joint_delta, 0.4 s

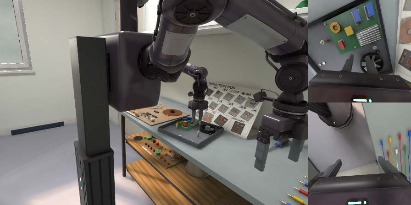R joints 53 134 -63 126 -74 19 -164, 201 -520 213, 0 0 -100, 97 -25 0, 110. L joints 94 9 -114 73 -69 10 50, 534 33 71, 1 0 -100, 96 -27 1, 35. Torso joints 758. Base. Camera -280 -662 466, 55 79 -27, 82 -57 2

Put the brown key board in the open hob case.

R499499499497501499498500 L560720447783535440252518 B500500500
